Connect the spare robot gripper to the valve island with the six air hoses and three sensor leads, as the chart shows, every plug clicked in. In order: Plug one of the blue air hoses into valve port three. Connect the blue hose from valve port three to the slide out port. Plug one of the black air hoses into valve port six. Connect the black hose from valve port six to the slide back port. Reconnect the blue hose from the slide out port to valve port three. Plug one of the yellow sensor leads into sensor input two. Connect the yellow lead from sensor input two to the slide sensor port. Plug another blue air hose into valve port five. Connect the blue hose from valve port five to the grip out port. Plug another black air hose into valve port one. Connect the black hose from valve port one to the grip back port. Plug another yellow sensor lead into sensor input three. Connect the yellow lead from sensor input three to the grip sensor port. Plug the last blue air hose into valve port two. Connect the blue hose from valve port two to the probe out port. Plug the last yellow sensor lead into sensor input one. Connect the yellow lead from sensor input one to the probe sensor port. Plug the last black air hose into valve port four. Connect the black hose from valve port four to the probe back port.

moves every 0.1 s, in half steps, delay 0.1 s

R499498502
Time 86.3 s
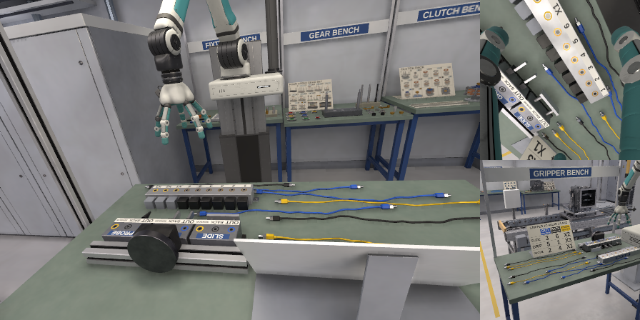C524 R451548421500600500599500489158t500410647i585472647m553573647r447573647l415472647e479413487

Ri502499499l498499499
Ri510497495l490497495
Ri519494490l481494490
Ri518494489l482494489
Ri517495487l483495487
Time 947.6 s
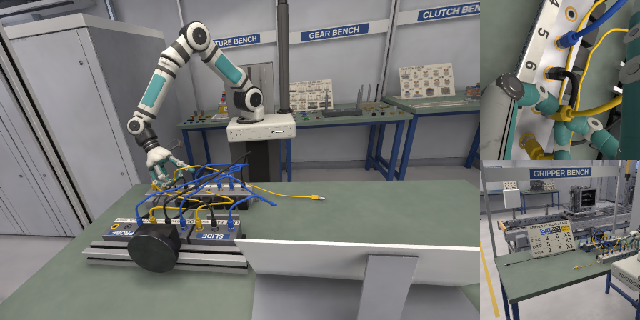C524 R428599429544583465439499421011t500485633i600468640m506510631r495512632l410471645e461476491

hold
hold
hold
hold
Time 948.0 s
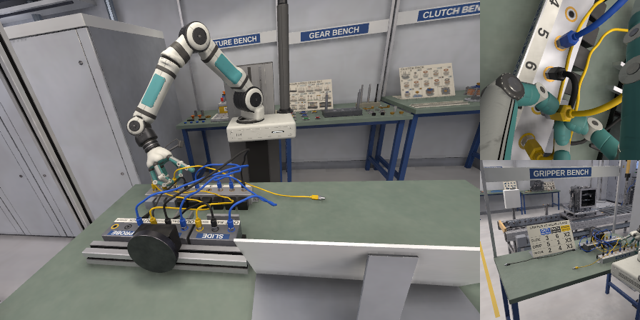C524 R428599429544583465439499421011t500485633i600468640m506510631r495512632l410471645e461476491

hold
hold
R503504502
R506514502504498495500
R509524502508498493500
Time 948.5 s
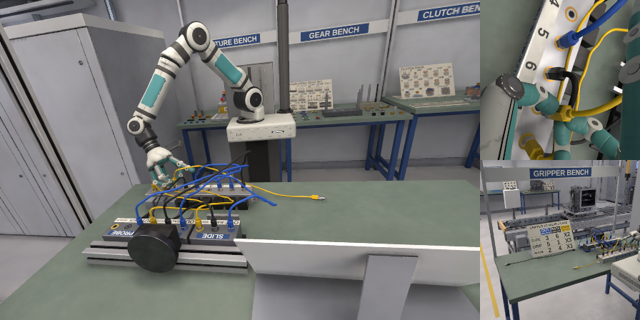C524 R428600430544583465439499421011t500485633i600468640m506510631r495512632l410471645e460476491

R508520503506500492500
hold
R502502504501500498500
hold
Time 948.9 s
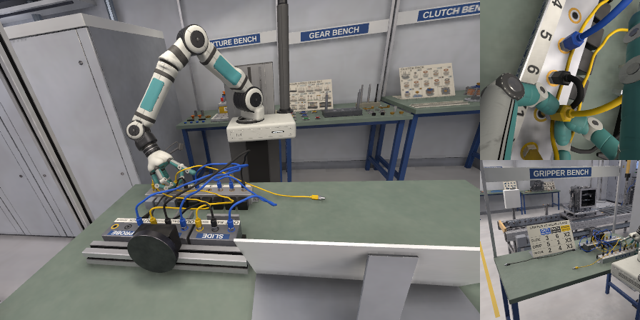C524 R429603430547582468440504420011t500485633i600468640m507510631r495512632l410471645e459478489

hold
R502500504
R501500506
R501502506
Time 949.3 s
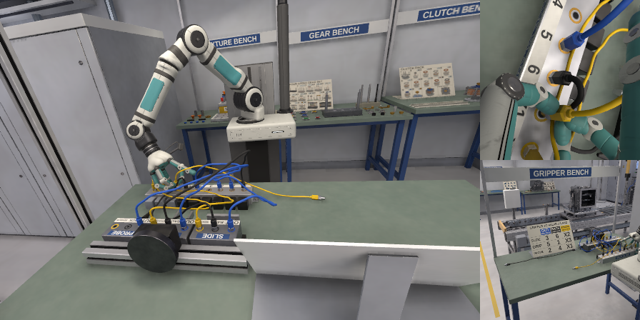C524 R429603430547582468440504420011t500485633i600468640m507510631r495512632l410471645e459478489

R499506504
R499506504498500499500
R499506504
R500504507500500497500
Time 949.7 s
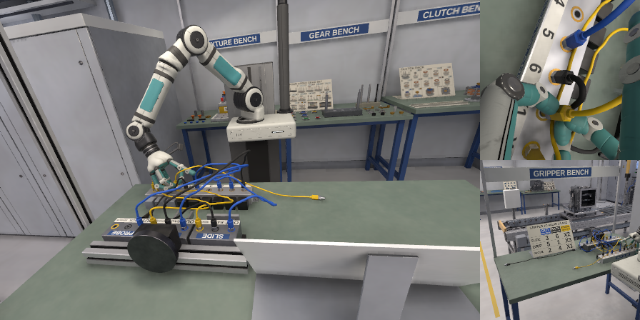C524 R429603430548582468440503420011t500485633i600468640m507510631r495512632l410471645e458479489

R498506506
R498506506
R498506506
R497506508502500501500
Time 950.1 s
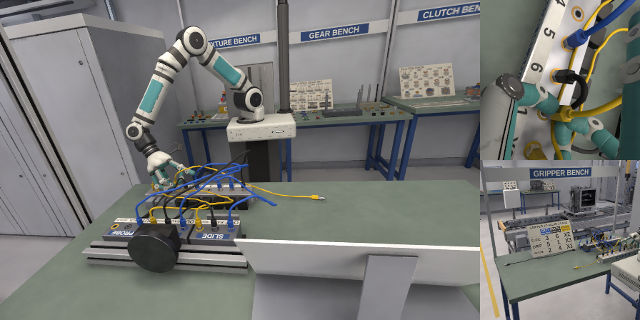C524 R429603430548581468440504420011t500485633i600468640m507510631r496512632l410471645e457479489

R494506508505500506500
R493506510509500512500
R493506510512500514500
R494504508514500518500
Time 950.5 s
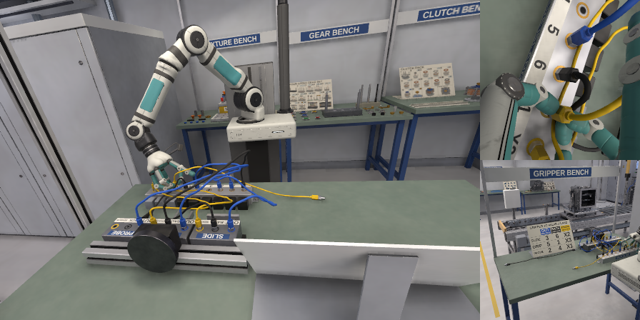C524 R428604431544585471440504420011t500485633i600468640m508510631r497512632l410471645e459478489

R498502506514500518500
R499500504510500513500
hold
hold
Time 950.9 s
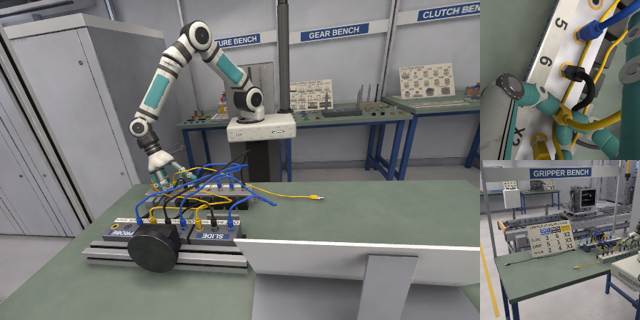C524 R427604431535591478440504420011t500485633i600468640m508510631r496512632l410471645e463476488

R495502506498500496500t500514489m493491492r503488491l500500499
R495502506498500493500t500519483m489487487r506484486
R495506506499500494500t500520482m489486486r507484485
R498510506
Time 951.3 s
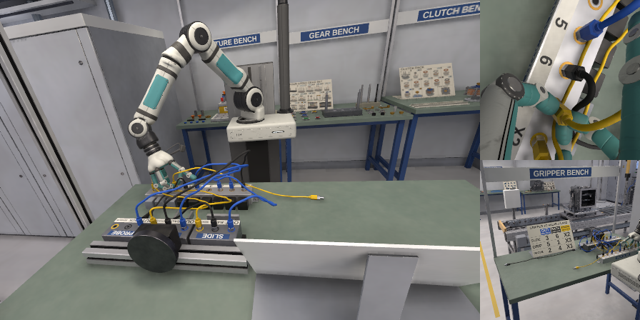C524 R427605431538590477440505420011t500485633i600468640m508510631r496512632l411471645e461477488

R498514506
R498516506
R498516506
R499516504l501500501
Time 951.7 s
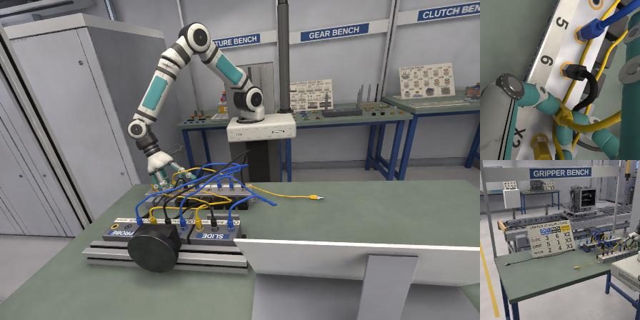C524 R427605431538590477440505420011t500485632i600468640m508510631r497512631l410471644e461477488

R499518504
R499520504
hold
hold
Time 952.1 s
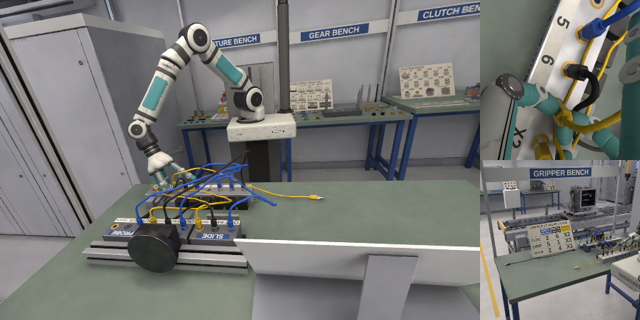C524 R427606432538590477440505420011t500485632i600468640m509510630r497512631l411471645e460477488

R499520504
R499522504
R499522504
hold
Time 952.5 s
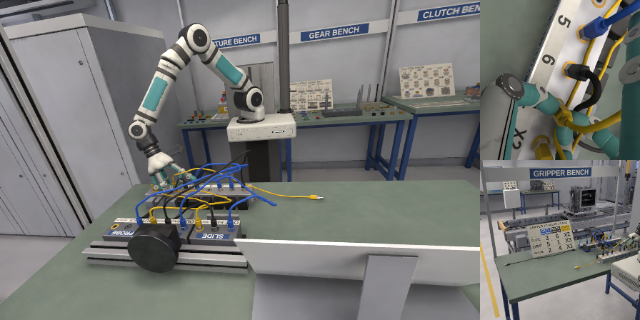C524 R427607431538590477440505420011t500485632i600468640m509510630r497512631l411471645e460478488

R499516504
hold
Rt500520483m489486488r507485487
R499514504t500515488i503499498m492491492r504490491l494498497
R499510504t500506495i504498497m497497498r499496497l487496492
R498502503t500496500i510496491m503506502r493505501l482494488
R496492502t500498500i509497492m501504503r494503502l485495489
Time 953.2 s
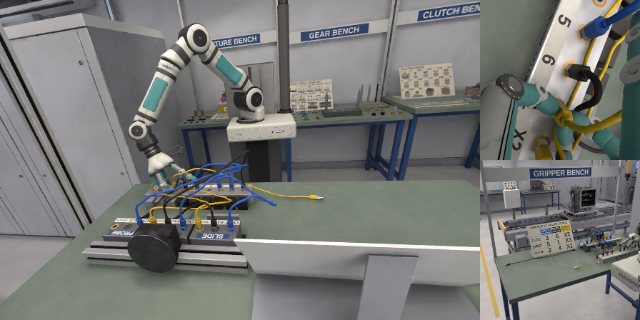C524 R427607431538590477440505420012t500485632i603467638m509510630r497512631l403468641e460478488

R490476497t500495501i509497492m503507503r492506503l490497493
R480460493i509497491r492503502l494498495
R470446490500502503500t500495500i510497490m505508502r490505502l496499496
R463436492502502507500t500499499m502504501r493502501
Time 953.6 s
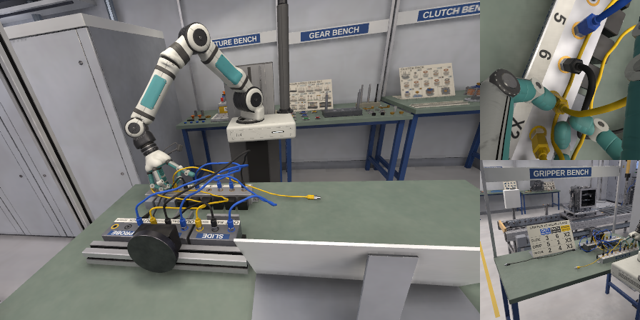C524 R424601430538590478440506420027t500477634i609464632m512517633r489518633l389464631e462476489

R466430502506500515500t500497499i507499492m502503500r493503499
R472430517508500523500t500499499i507499492m500500499l499500500
R484440541511500526500t500496500i507499492m502502499r499503499l500500501
R495454566513500525500t500494500i506498492m504505500r500504500l500500501
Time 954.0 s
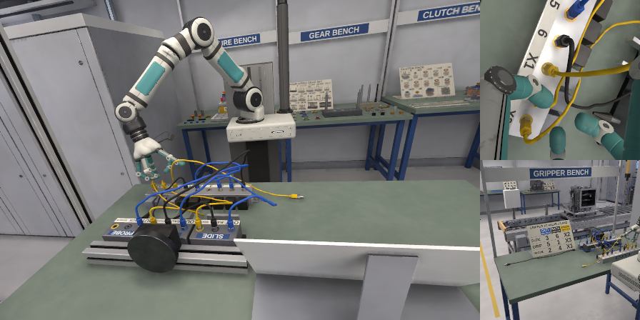C524 R416587432526595482439501420036t500476632i613464629m514520633r481521633l387463628e469469494

R500472583512500521500t500493500i504498494m505506500r500505500
R502484587511500516500t500495500i503499496
R503492570508500509500i499500500l499499499
R503496545505498506500i499500501
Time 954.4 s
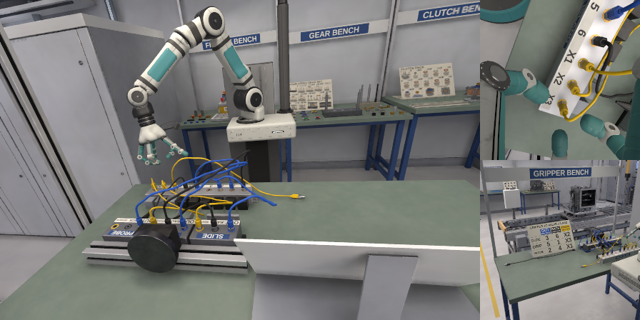C524 R416582449513599489439499421048t500468633i614463628m518526633r481526633l388464631e478462503

R500500523
R500500507502500501500
hold
hold
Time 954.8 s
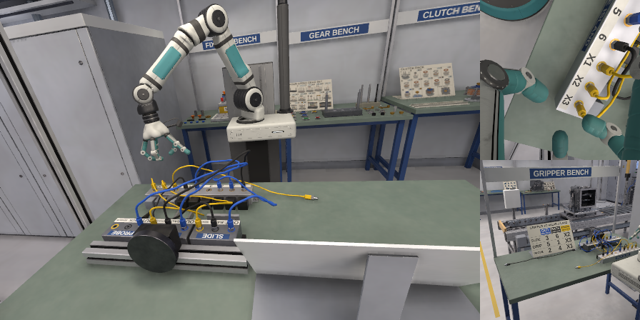C524 R416582453511599491440499420049t500468633i611464630m519526633r481526633l387463629e480462504

R502498501
hold
R504500501
hold
hold
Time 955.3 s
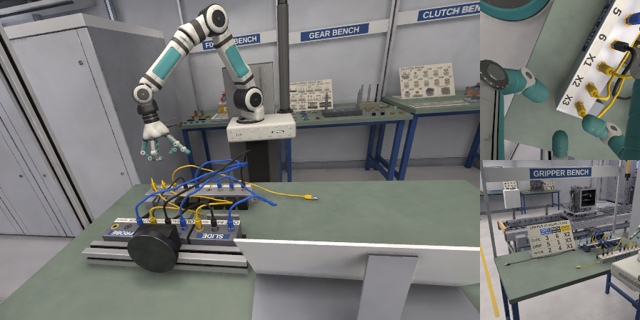C524 R416582453511599491440499420049t500468633i612464630m519526633r481526633l387463629e480462504

R502498501
hold
R503498502r500499500
R515496506502496501500t500501500m500499500
R532494514502490504500m499499500r501499500
R561490526504480505500t500502500i501500499m499498499r501498499l501500501
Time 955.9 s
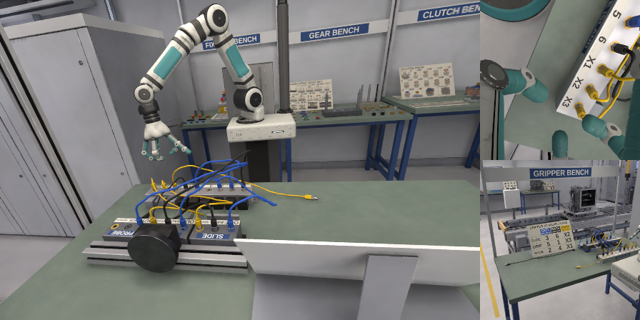C524 R419582454510599492441500419048t500468633i612464630m519526633r481526633l387463629e483460505

R587488534504474505500t500501500m499499500r501499500l500501500
R610488530502472507500m499499499r501499499
R622490522504472508500t500502499i499500500m498497499r502497499l502501502
R628494507504476505500t500501500i502499498m500499500r501500500l498499498
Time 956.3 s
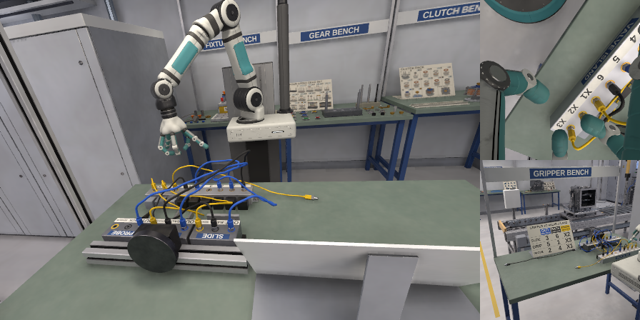C524 R438580459506600496458499409045t500469633i610464631m518524632r482525632l389465631e500456515

R632498492502480504500t500501499i502499498m499499499r501499499l498499498
R632502485502482504500t500498501i504499496m500501501r500501501l497499497
R632502482502484501500t500498500m499500500r500499500l498499498
R630502481502484501500t500502499i501500499m498497499r502497499l500499500
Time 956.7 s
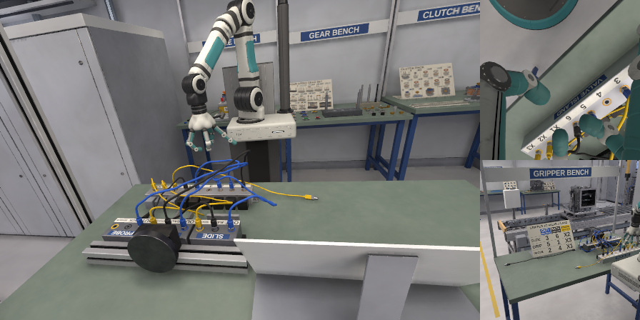C524 R466579458501600499472499404043t500470633i610464632m517523632r483524632l389464631e511455527

R627502481502482501500t500502500i503499497m500499500r500499500l499499498
R628504477500478500500t500501500i503499497m500499500r501499500l499500499
R629506472501476498500t500503499i501500499m498497499r502497499l502501502
R630506468501470498500t500501500i504499496m500501501r500500501l499500499
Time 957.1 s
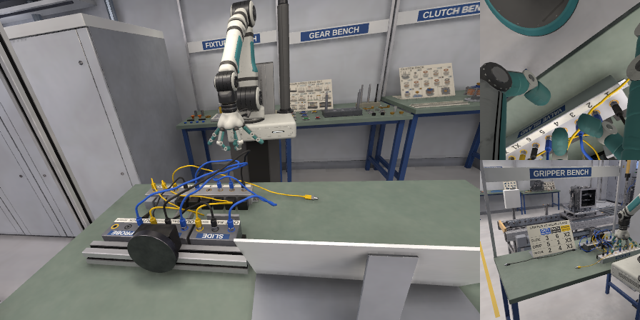C524 R494580453499600499486499401040t500471632i609465633m516522632r484522632l388463630e510455532

R628506464500464497500i504499496l499500499
R622508462500460497500i504498496m501502501
R613510463501456496500t500501500i504498496m500500501
R595510464501446496500i502499498
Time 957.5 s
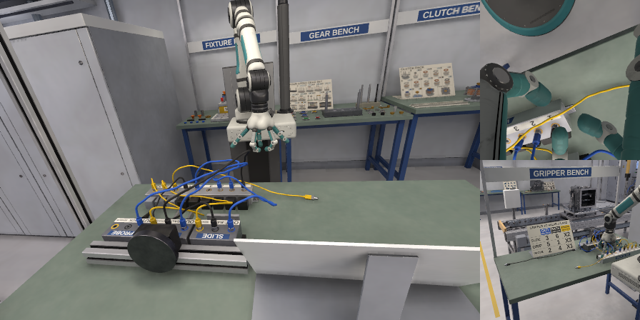C524 R521582446498600500514500401039t500472632i609465633m516522632r484522633l388464629e509455521

R575510464501438496500t500501500i504499496
R554512465500430497500
R541514466500426497500i503499497r500499500
R537514468500424497500
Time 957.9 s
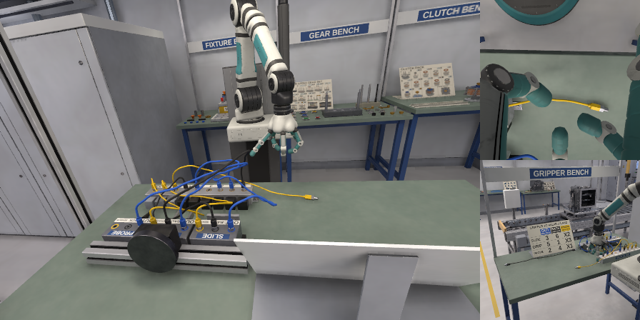C524 R536585438499600500558501419038t500473632i610464632m516522633r484522633l387464629e513456510

R537512468500424497500
R536512469498424499500
R535514471498424499500t500501501i503499497m499499500r501500500
R532516471500422500500t500501500m499498499r501499499
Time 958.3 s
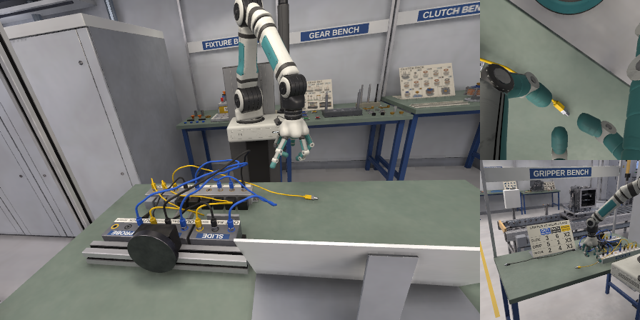C524 R544588431500600500593500463038t500473632i610464632m516522633r484521633l387464629e517458501

R529516469500422500500r501499500
R523520467500424497500t500501500i504499496m500499500
R517524468500424497500i503499497
R514526468500424500500t500501499m499499499r501499499l501500501
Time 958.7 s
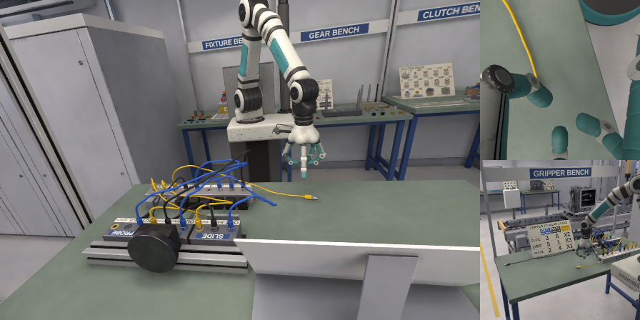C524 R550592424500600500598499520035t500475632i610464632m515520633r485520632l387464629e521461492

R513526467500422500500t500501500m499500500r501500500l500499500
R511526468498422499500l499500500
R510526467498424499500t500500501r500500501
R509524472498430499500
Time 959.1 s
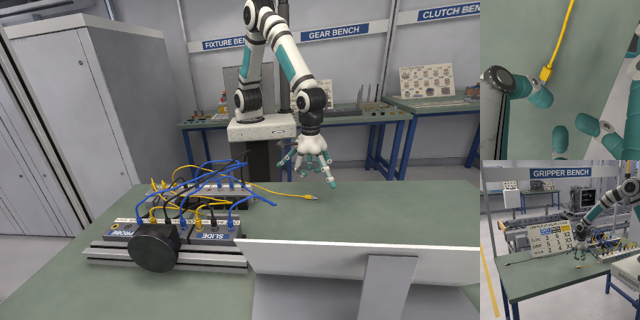C524 R553599416500600501571499570034t500476632i610464632m514520633r486520632l387463629e525466483

R508522476498438499500
R506516482498454499500
R504508488498470499500
R501502496500486500500
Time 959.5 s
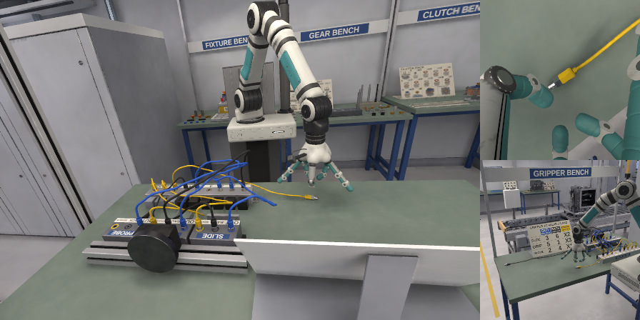C524 R555603411500600501537499593034t500475633i610464632m514520633r486520633l388464630e527469478

hold
R499498502
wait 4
R496498502
hold
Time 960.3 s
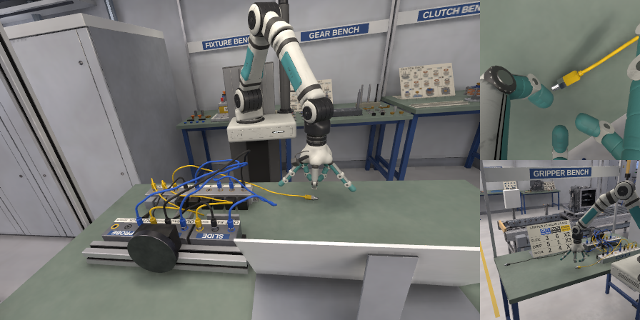C524 R555603411500600501534499594034t500475633i610464632m514520633r486520633l388464630e527469478

hold
hold
R495510504t500501500m500499500r500499500
R490524507498502499500t500502500m499498500r501499500
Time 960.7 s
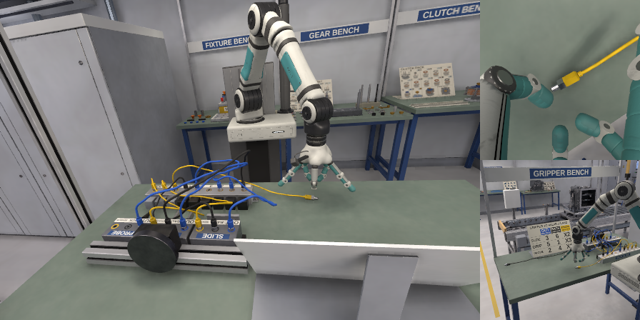C524 R555604411500600501534499594033t500475633i610464632m514520633r486520633l388464630e527470477

R484538508500506500500t500502499m499498499r501498499l500499499
R483546510500508500500t500501500m500499500r501499500l499499498
R484548508500506500500l498499498
R484546508498506499500i504499496l498499498
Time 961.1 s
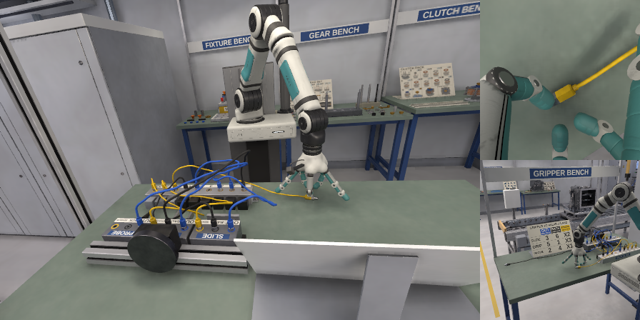C524 R552614412500600501538499593030t500477633i610464632m514519632r487519633l390464632e528473473

R488536506l497499497
R495524504499502502500i503499497
R499510502l497499497
R500502503500500500500
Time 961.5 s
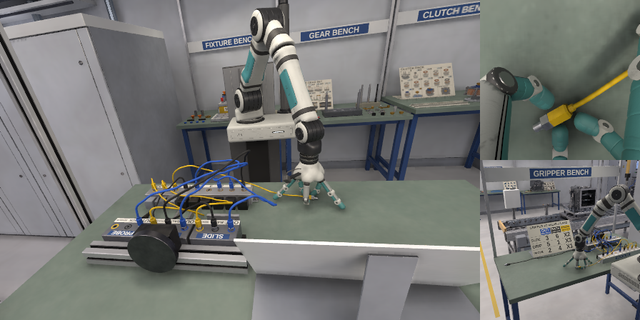C524 R550620412500600500540500592030t500477633i610464632m514519633r487519633l390464632e528475470

Ri504499496
R498498503
hold
R499500502
Rt500502500i502499498m499499500r501498500l498500498
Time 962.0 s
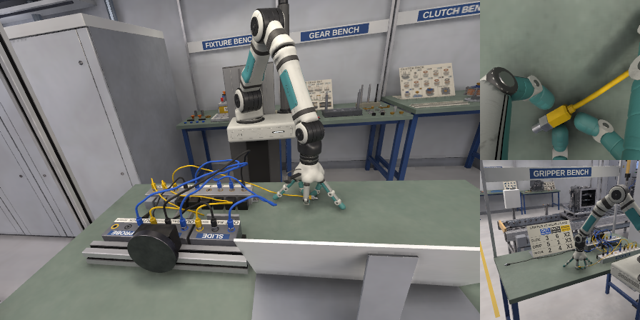C524 R550620413500600500540500592030t500477633i611464631m514519633r487519633l389464631e528476469

R500500503500502500500t500505500m497496500r503495500
Rt500505500
Rt500505500m497496500r503496500
Rt500505500m497496500r503496500
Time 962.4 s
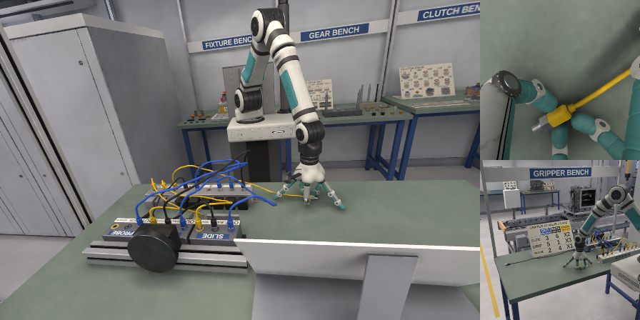C524 R551620413500600500541500591020t500483633i612464630m511515633r490514633l390464632e529476469

Rt500502500m497496500r503496500
Rt500501499m499499499r501499499
Rt500504496i499500501m498497496r502497496l499500499
Rt500508494i496501504m496495495r504495495l503501502
Rt500508494i493502506r504494495l505501504
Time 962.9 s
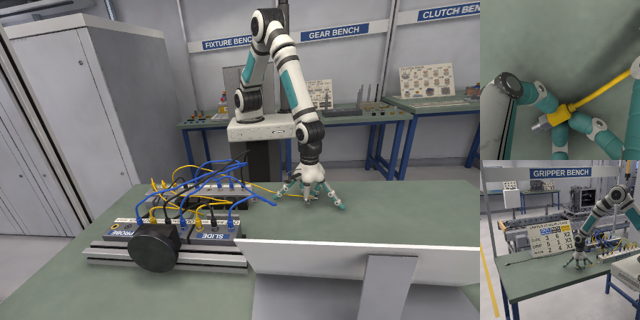C524 R551620413500600501541499591016t500484632i611464631m509513632r491513632l391465633e529476469

Ri493502506l506502505
Ri494502505m497494497l506502505
Ri493502505r503493496l506502504
Ri493502505
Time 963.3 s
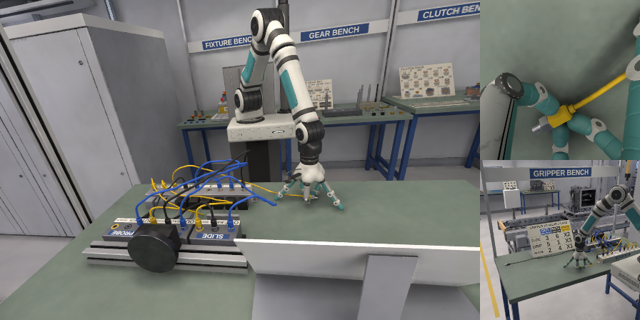C524 R551620413500600500541500591015t500485632i607465635m509513632r491513632l395466636e528475470

hold
R498500503m498495496l506502504
R498494503
R496486505i494502504m498494496l506502504
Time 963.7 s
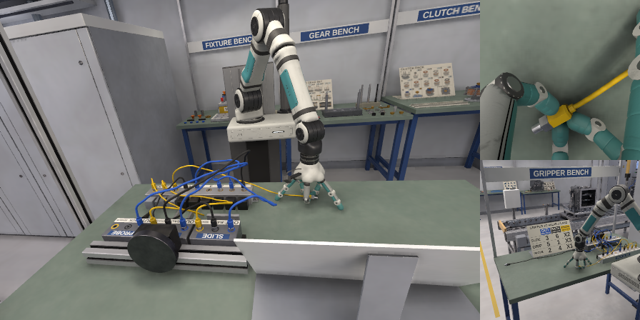C524 R550620413500600500541500591015t500485632i604466636m509513632r491512632l396467637e528475470

R490472510500500503500i494502504l507502504
R481458518501502506500i494502504l507502504
R470446530503506512500i494502504l507502504
R457440540504508518500l507502504
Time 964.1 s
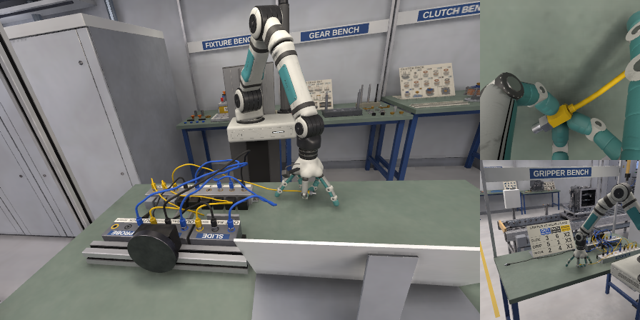C524 R548613415497600501542501591015t500485632i597468641m509513632r491512632l404469642e526470476

R447438547503508522500
R443438552502508524500
R442438554502508524500
R441438555503510525500
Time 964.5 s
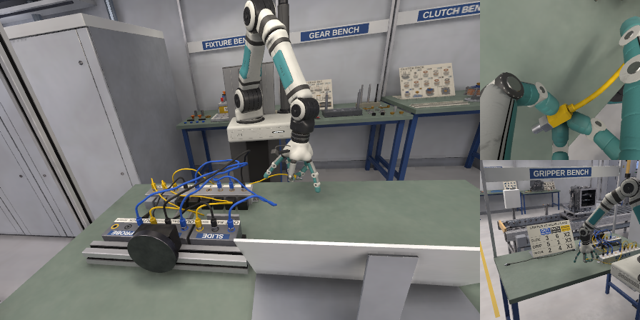C524 R536600425481598503547506588015t500485632i594469644m509513632r491512632l410471645e522462489

R441438555503510525500
R441438555502508527500m499494496r502493495l501500500
R442438554501508526500
R443440552499512524500
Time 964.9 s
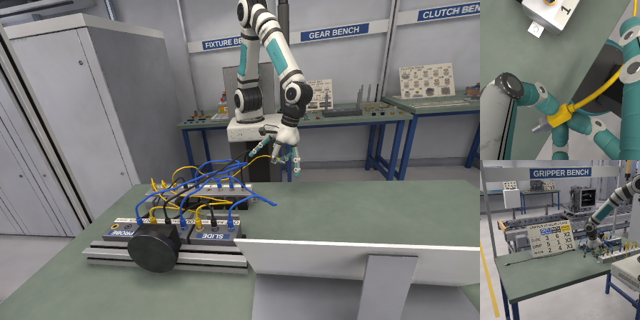C524 R523587437464593506551514585015t500485632i593469644m509513632r491512632l411471645e516457503

R452450544496520522500
R463462532490530520500
R480476520481542516500
R492486511472552511500
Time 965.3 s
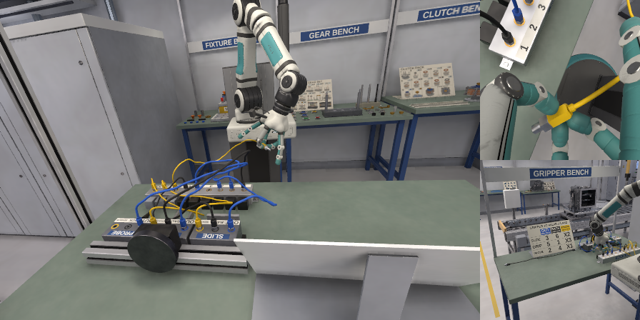C524 R514577445452588508562527573015t500484632i593469644m509512631r491512632l411471645e513456511

R499494504467560507500
R503498500465564506500
R506500499465564506500
R504500501465564506500
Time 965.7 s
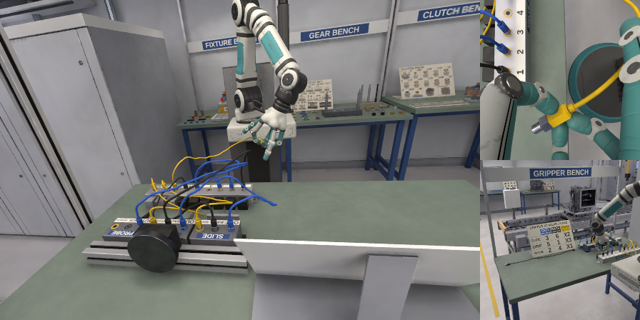C524 R515576446451587508584545531015t500484632i593469644m509512631r491512632l411471645e513456511

R504498501464564505500
R504498501464564505500m499495497r501493496
R506500499465562503500
R505502496466562499500
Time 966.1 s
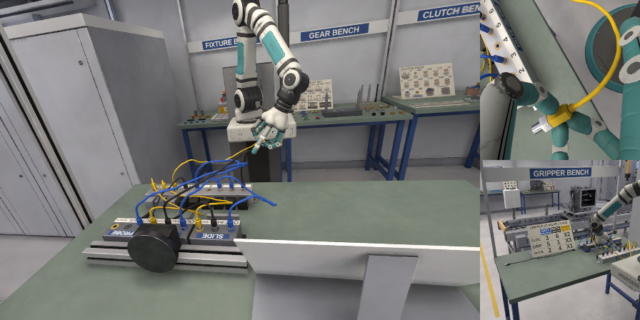C524 R516576446451587508584549477015t500484632i593469644m509512631r491512632l411471645e514456511

R503506492466562492500
R503510490466560482500
R502516487471558473500
R503518482474558465500
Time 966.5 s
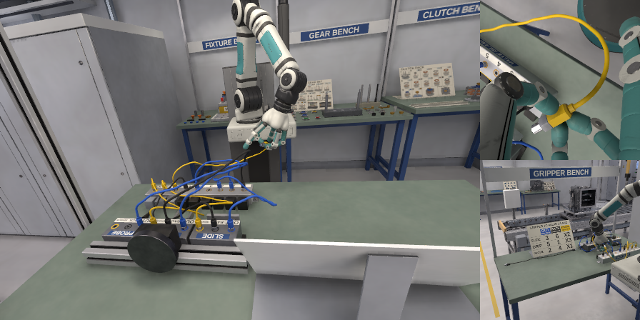C524 R518578444462592506566531431015t500484632i593469644m509512631r491512632l411471645e512455513

R504520481478560463500
R504520481482560461500
R504522481486560462500
R503522482490560460500
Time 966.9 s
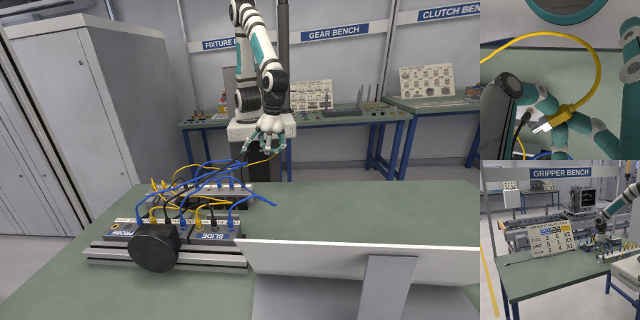C524 R520583439491600502533505406015t500484632i593469644m509512631r491512632l411471645e510455514

R503526482495558461500
R502530484498552466500
R501544488501538473500
R500558493500526480500
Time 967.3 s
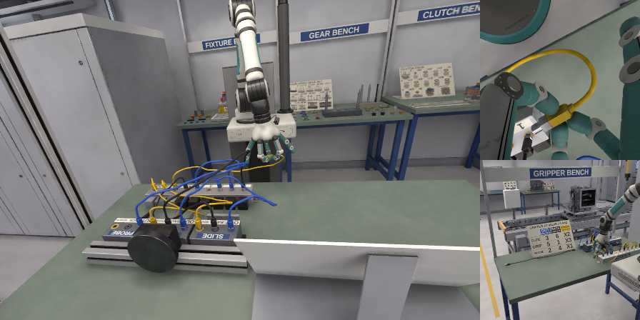C524 R522590435517598497492499400015t500484632i593469644m509512631r491512632l411471645e508456507

R498568493500514490500m500495498r500493497
R492568491
R483554482
R478538473
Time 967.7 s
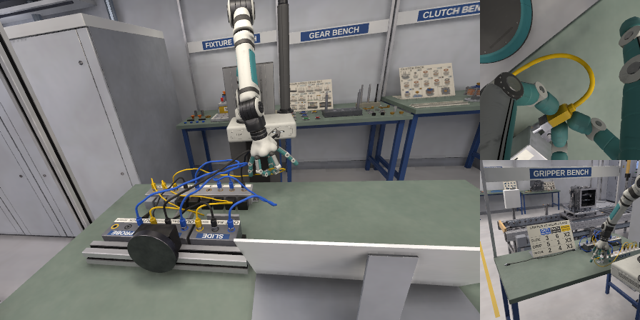C524 R521604433523597496484500401015t500484632i593469644m509512632r491512632l411471645e507460492

R473520469
R471510468
R477502475
R485500484
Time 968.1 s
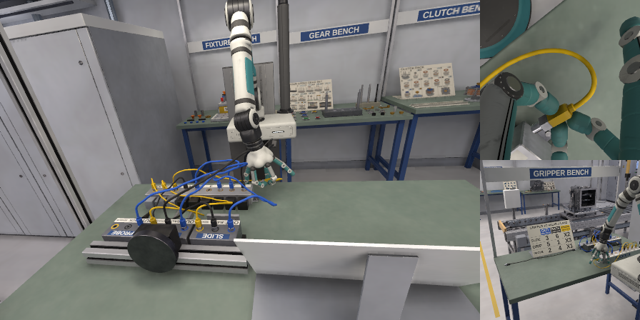C524 R515609425523597496484500401015t500484632i593469644m509512632r491512632l411471645e505463485

hold
hold
R499498502
hold
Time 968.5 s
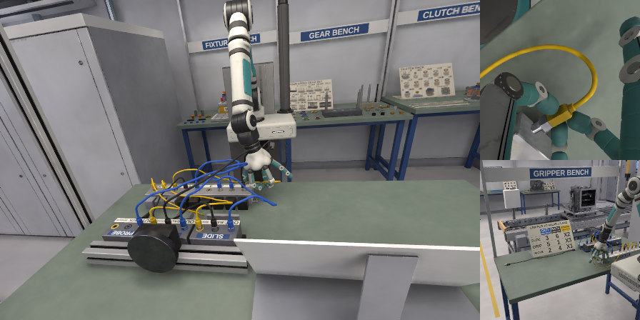C524 R514609424523597496484500401015t500484632i593469644m509512632r491512632l411471645e505464484

R499500502t500510493i501500499m499493497r502492495
R494508505t500511492m499492496r503491494
R487514510500502503500i500501500m499492495
R480512510t500511491i498501501
